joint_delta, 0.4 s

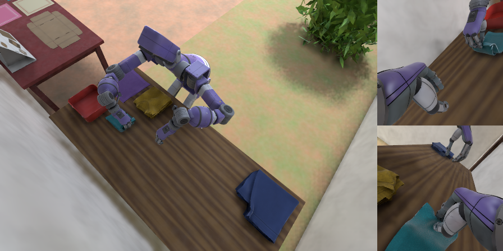R joints 117 14 -61 72 94 -81 -35, 578 60 82, 0 1 -100, 0 100 1, 3, tips 15 33 123, 22 51 126, 6 50 126, -13 47 121. L joints 132 79 -69 111 92 -78 14, 508 318 162, 0 0 -100, -94 34 0, 31, tips 15 -24 124, 21 -70 126, 4 -70 125, -12 -70 121. Torso joints 249. Base. Camera 774 669 1196, -37 -26 -89, -67 74 6

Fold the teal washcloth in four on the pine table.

R501511505507504493499497t504532486i497477488m498489493r500499500 L500500500500500500500499t500500500i500500500m500500501r500501501
